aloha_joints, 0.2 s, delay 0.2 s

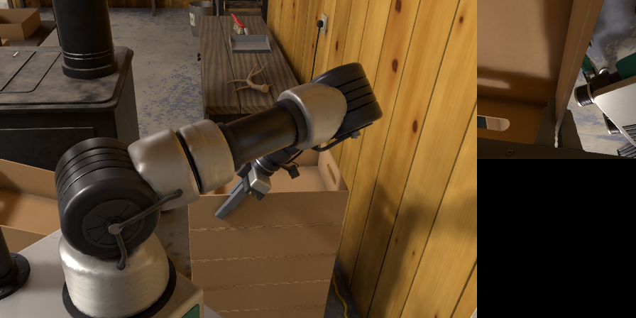R joints 28 77 50 90 -29 54 -110, 437 173 714, -40 42 -82, -72 -70 -1, 5. Torso joints 163. Camera -213 -390 1426, 66 52 -54, 63 -77 3
[0.480, 1.348, 0.866, 1.578, -0.505, 0.942, -1.928, 0.04, 0.163]

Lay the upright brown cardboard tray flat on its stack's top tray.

[0.479, 1.351, 0.864, 1.575, -0.505, 0.943, -1.929, 0.36, 0.163]
